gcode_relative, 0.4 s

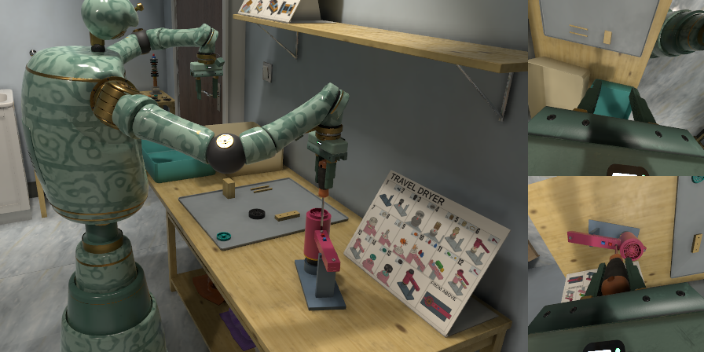R 503 -484 314, 0 1 -100, -3 100 1, 33. L 445 224 391, 0 -1 -100, -100 -1 0, 50. Base. Camera -168 -1437 792, 43 82 -38, 89 -45 3

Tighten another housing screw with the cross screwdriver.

T1 G91 G1 X0.5 Y-0.1 Z-7.7 A0.0 B0.0 C-0.8 S22.8
